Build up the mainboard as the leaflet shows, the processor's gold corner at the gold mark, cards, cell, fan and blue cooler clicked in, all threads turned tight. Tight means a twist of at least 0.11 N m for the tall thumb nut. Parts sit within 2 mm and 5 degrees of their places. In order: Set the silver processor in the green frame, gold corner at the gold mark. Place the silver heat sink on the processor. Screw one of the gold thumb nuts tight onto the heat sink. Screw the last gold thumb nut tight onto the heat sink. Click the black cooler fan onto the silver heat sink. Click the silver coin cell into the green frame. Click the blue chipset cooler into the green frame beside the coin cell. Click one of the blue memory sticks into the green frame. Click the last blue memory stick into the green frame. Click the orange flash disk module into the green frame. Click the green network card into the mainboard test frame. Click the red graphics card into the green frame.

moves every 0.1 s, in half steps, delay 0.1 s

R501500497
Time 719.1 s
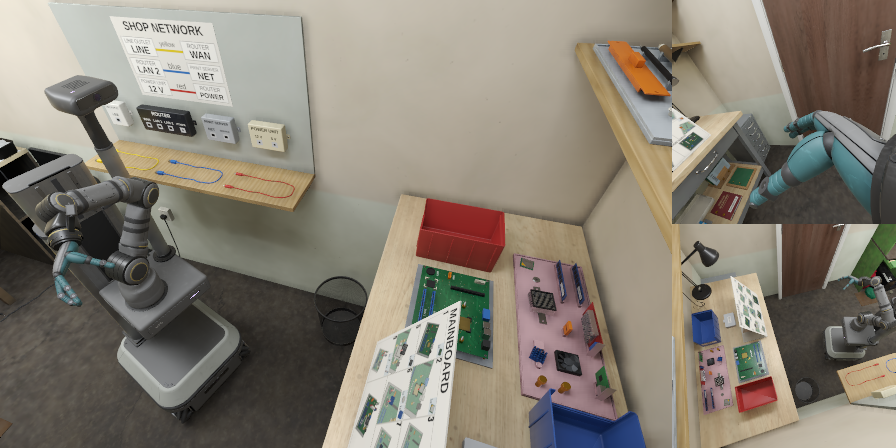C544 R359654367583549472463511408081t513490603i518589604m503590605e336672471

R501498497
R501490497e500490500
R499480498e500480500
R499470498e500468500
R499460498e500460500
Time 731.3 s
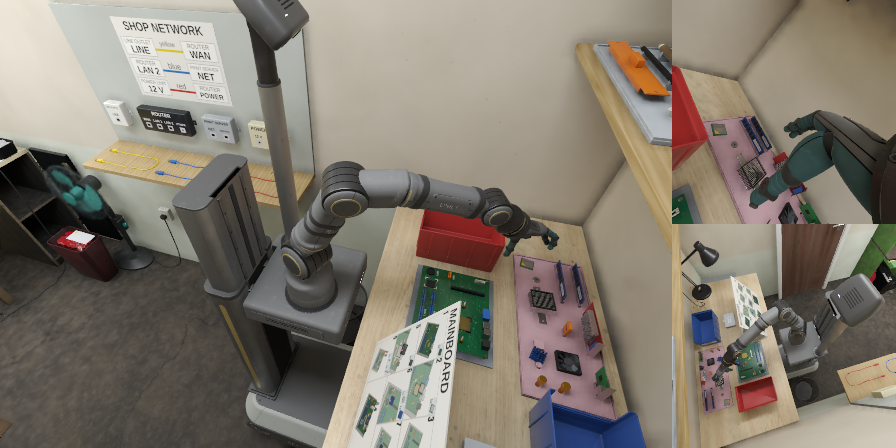C544 R614658391521598502597479511081t513490603i518589604m503590605e503601378

B509526500
B506518500
hold
hold
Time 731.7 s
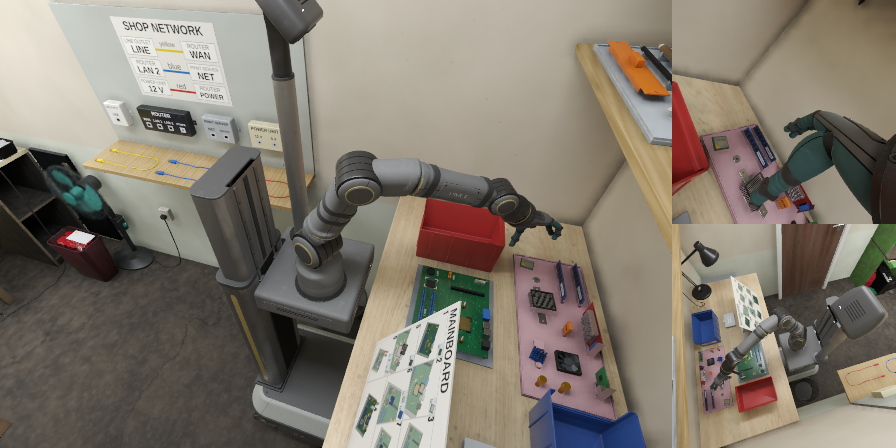C544 R620659399520598502597480511081t513490603i518589604m503590605e508601386

hold
hold
hold
hold
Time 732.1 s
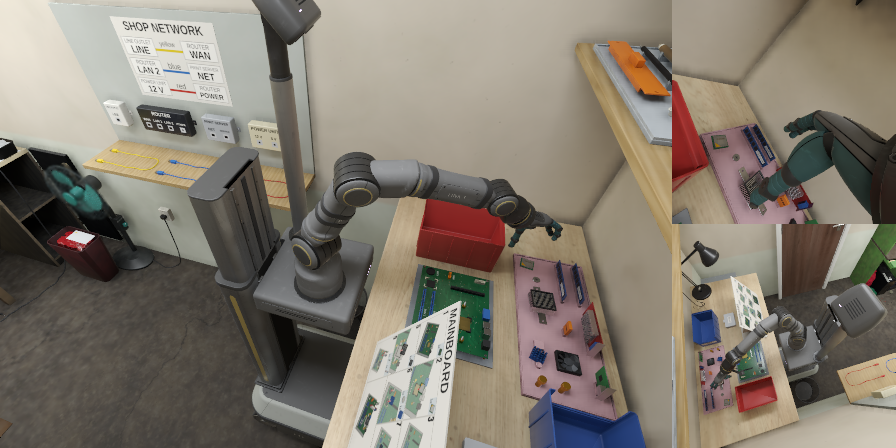C544 R619659398520598502597479511081t513490603i518589604m503590605e508601385

hold
hold
Ri501500500
Rm501500500
Ri502500500m502500500
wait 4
R502502500500502500500i500499500
R508514506501512504500t500506501i500491501m500494500
R515528513500522508500t500511501i500486501m500488500
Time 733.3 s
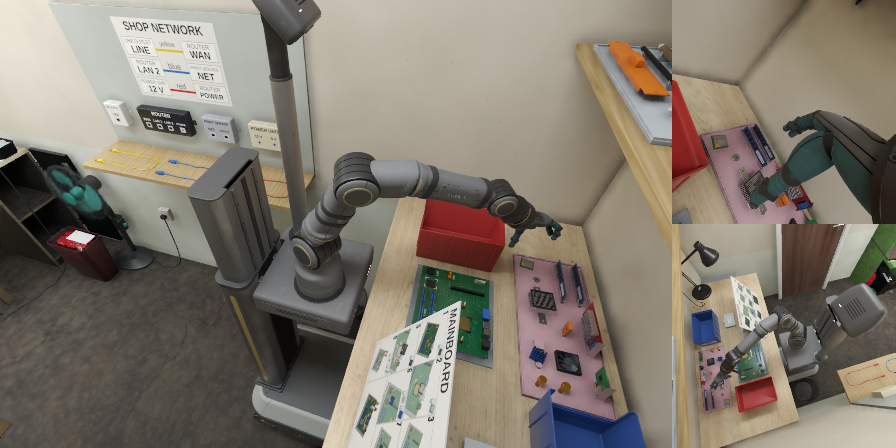C544 R619659398520598502597479511081t513490603i520588604m505590605e508601386

R528546524500528510500t500512501i500487500m500488500
R539560532498530511500t500512500i500488500m500488500
R549578542500532510500t500511500i500495500m500488500
R555588548500532510500t500505500i500495500m500495500
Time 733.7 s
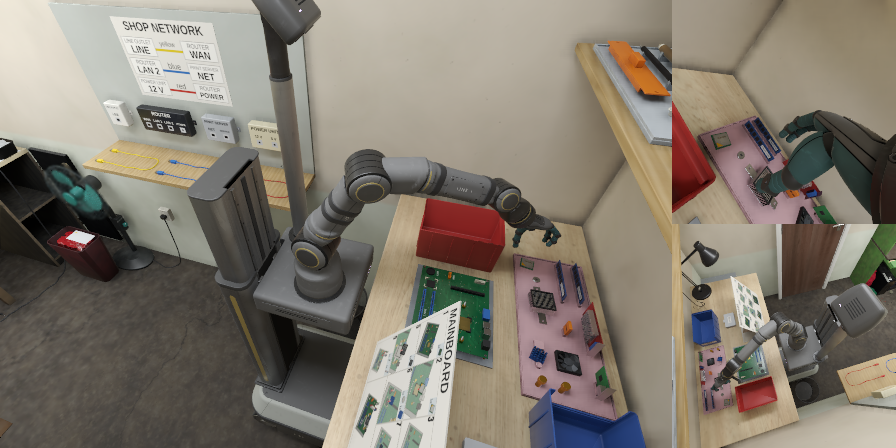C544 R623666402515599500599485495059t513503605i520572605m505576605e515603391

R557592550502532508500t500505500m500495500
R555590548502530508500t500505500i500497500
R549582542502530510500t501520497i499491499m500490498
R541572535502532510500t500502500i500498500m500498500
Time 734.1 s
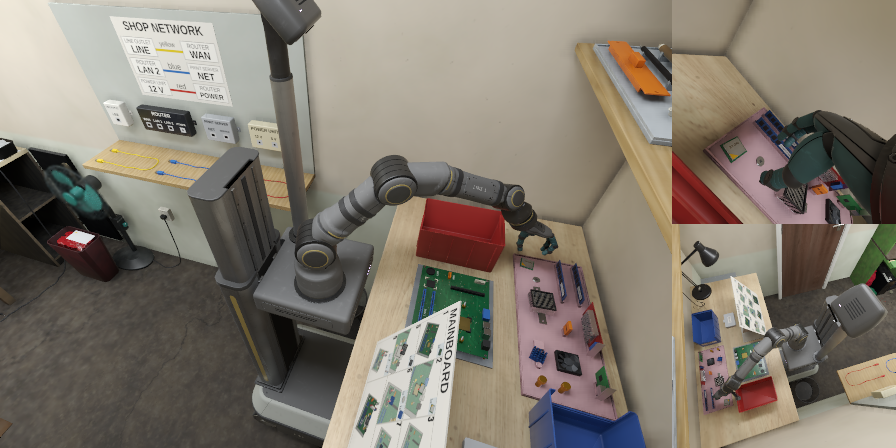C544 R634683411508600498597492475045t513510605i520567605m505568605e530614401

R531562525504532509500t500496500i500502500m500502500
R521552520504530507500
R513540509503520505500
R505528503
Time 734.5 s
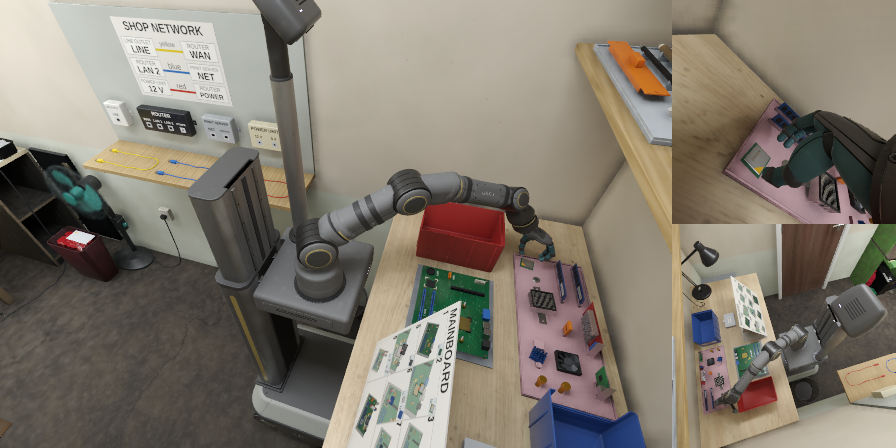C544 R639694416502600499591498458039t513514604i520566605m505566605e541628408

R500514498
hold
hold
hold
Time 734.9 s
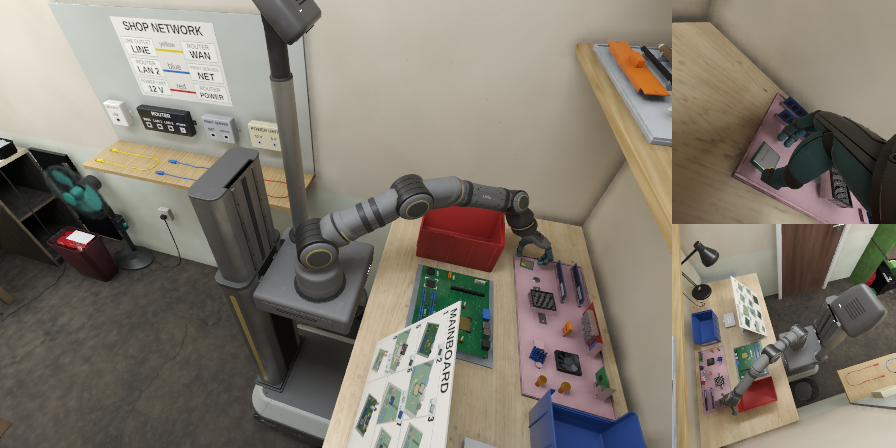C544 R640699417500600500588500453043t513512604i520567605m505567605e542632409

R501510496494500501500
R501518496488500503500
R501524498488500503500
R500520500
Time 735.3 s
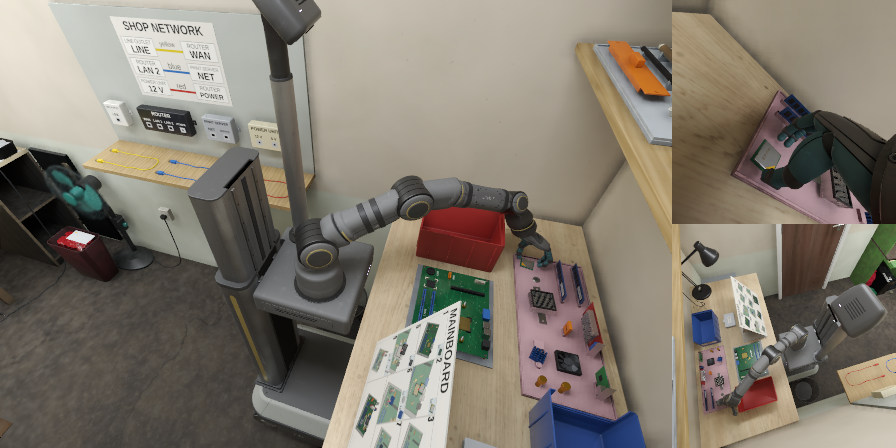C544 R641702417499600496588499453043t513512604i520567605m505567605e543633410

R500516498
R500510498
R500506498
hold
hold
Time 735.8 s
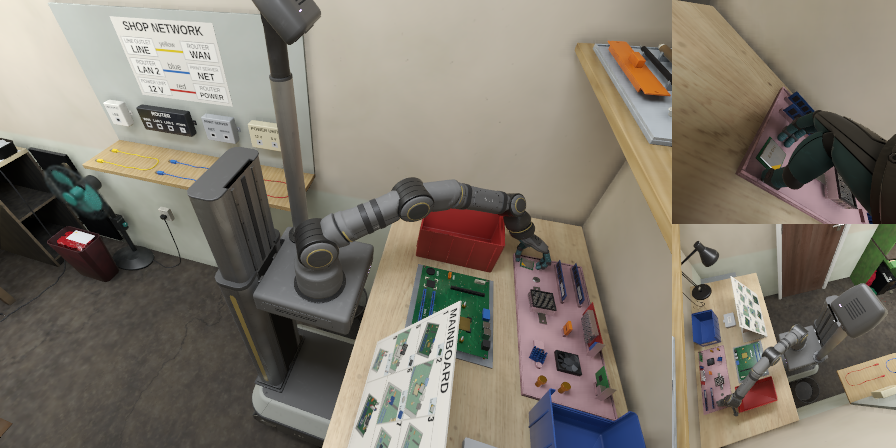C544 R641704417499600494588498453043t513512604i520567605m505567605e544636411

Rt500505500i500495500m500495500
hold
Rt500501500i500499500m500498500
Rt500506500i500499500m500499500
Rt501510499i500497500m500498500
